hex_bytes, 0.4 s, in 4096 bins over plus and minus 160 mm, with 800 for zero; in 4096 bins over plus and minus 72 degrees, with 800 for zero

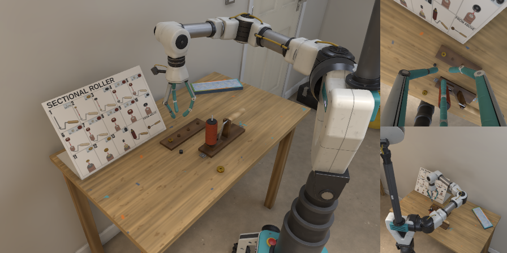R -41 612 915, 1 100 0, 68 -1 74, 33, tips 0 -23 199, 19 11 200, -20 11 199. Base. Camera 1555, 0 59 80, 100 -1 0

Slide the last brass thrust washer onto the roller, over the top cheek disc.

8DB788B9B800800800CE2800800800800800800800800800800800800
